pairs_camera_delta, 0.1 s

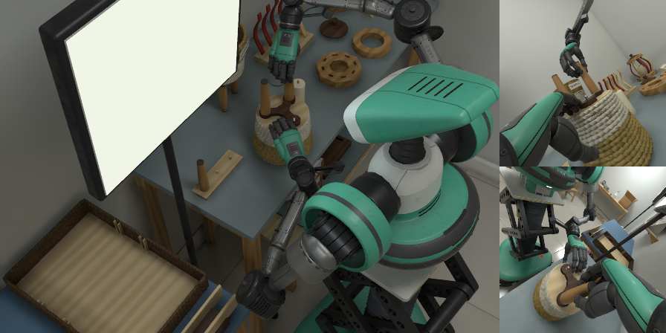R 117 -264 1814, 6 62 78, -29 76 -58, 16, tips 15 32 124, 21 63 125, 4 64 125, -12 58 122, -28 60 109. L 113 -85 1836, -15 -17 97, 27 94 21, 78, tips 15 0 124, 21 -93 125, 4 -93 125, -12 -94 121, -28 -95 107. Base. Camera 1506, -4 -62 -78

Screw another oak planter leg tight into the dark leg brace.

R: position x=-2 y=+0 z=+0 rotation rx=+1.2 ry=+17.3 rz=+22.0 grip=-15 thumb thumb_x=+3 thumb_y=+25 thumb_z=-10 index index_x=-1 index_y=-15 index_z=-5 middle middle_x=+1 middle_y=-9 middle_z=-3 ring ring_x=+0 ring_y=+1 ring_z=+0 little little_x=+0 little_y=+1 little_z=+0 | L: position x=+0 y=+4 z=+5 rotation rx=-1.0 ry=+0.6 rz=-0.2 grip=-15 thumb thumb_x=+0 thumb_y=+0 thumb_z=+1 index index_x=+1 index_y=+0 index_z=+0 middle middle_x=+0 middle_y=+12 middle_z=+0 ring ring_x=+0 ring_y=+0 ring_z=+0 | base forward=+0 left=+0 turn_left=+0.0
